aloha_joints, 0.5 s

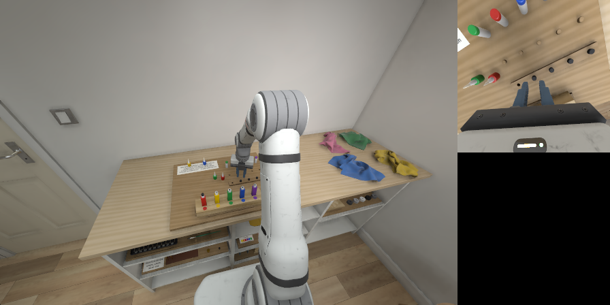R joints 6 26 110 0 43 14, 555 -48 80, 1 0 -100, -35 -94 -1, 22. Torso joints 494. Base. Camera 9 132 679, 77 -16 -62, -20 -98 0
[0.098, 0.462, 1.918, 0.006, 0.753, 0.251, 0.20, 0.494, 0.000, 0.000, 0.000]

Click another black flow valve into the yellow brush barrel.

[0.097, 0.480, 1.921, -0.007, 0.732, 0.262, 0.20, 0.494, 0.000, 0.000, 0.000]
